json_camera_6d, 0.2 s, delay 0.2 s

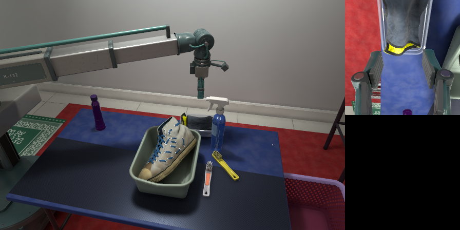R 119 -99 1149, 2 81 59, -7 59 -80, 52. Camera 812, -2 -81 -59
{"arm": {"position": [0.119, -0.099, 1.149], "rotation": [0.998, 0.025, -0.063, -0.066, 0.592, -0.804], "gripper": 0.052}}

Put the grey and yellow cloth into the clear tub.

{"arm": {"position": [0.115, -0.121, 1.132], "rotation": [0.998, 0.026, -0.062, -0.066, 0.591, -0.804], "gripper": 0.052}}
